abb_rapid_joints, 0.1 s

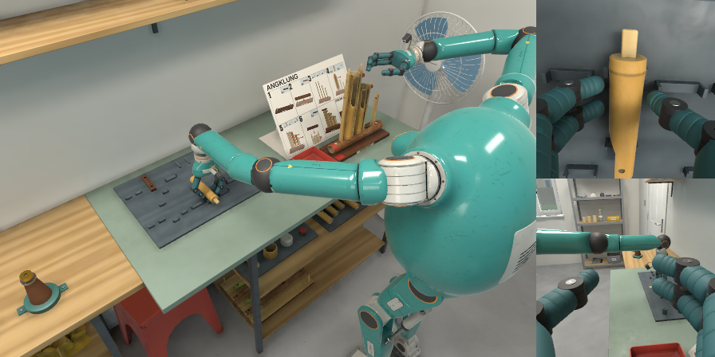R joints 80 95 -73 122 22 41 163, 382 -114 397, 8 100 2, 100 -8 1, 46, tips 0 -32 146, 12 31 147, -12 31 147. L joints 70 48 -46 38 69 -88 -89, 596 431 43, 1 2 -100, -1 100 2, 36, tips 0 27 145, 12 -26 147, -12 -26 147. Torso joints 483. Base. Camera -304 874 961, 59 -46 -66, -63 -78 -2
T_ROB_R: MoveAbsJ [80.5,95.0,-72.8,122.1,22.1,41.2,163.0], vmax, fine, tool0;
T_ROB_R: g_MoveTo 45.8;
T_ROB_R: Set_thumb [0.0,-32.1,145.6];
T_ROB_R: Set_index [11.5,30.6,146.9];
T_ROB_R: Set_middle [-11.5,31.1,146.7];
T_ROB_L: MoveAbsJ [70.4,47.8,-45.6,38.0,68.8,-87.6,-89.0], vmax, fine, tool0;
T_ROB_L: g_MoveTo 36.3;
T_ROB_L: Set_thumb [0.0,27.1,145.5];
T_ROB_L: Set_index [11.5,-26.3,146.8];
T_ROB_L: Set_middle [-11.5,-26.3,146.6];
Set_torso [482.6];
Set_base [0.0,0.0,0.0];

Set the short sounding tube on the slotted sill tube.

T_ROB_R: MoveAbsJ [80.6,94.9,-72.8,122.0,22.0,41.1,163.1], vmax, fine, tool0;
T_ROB_R: g_MoveTo 46.1;
T_ROB_R: Set_thumb [0.0,-32.0,145.6];
T_ROB_R: Set_index [11.5,29.9,146.9];
T_ROB_R: Set_middle [-11.5,30.3,146.7];
T_ROB_L: MoveAbsJ [70.3,47.5,-45.6,37.5,68.9,-87.2,-89.4], vmax, fine, tool0;
T_ROB_L: g_MoveTo 37.1;
T_ROB_L: Set_thumb [0.0,27.6,145.8];
T_ROB_L: Set_index [11.5,-26.9,146.6];
T_ROB_L: Set_middle [-11.5,-26.7,147.2];
Set_base [-0.1,0.1,0.0];
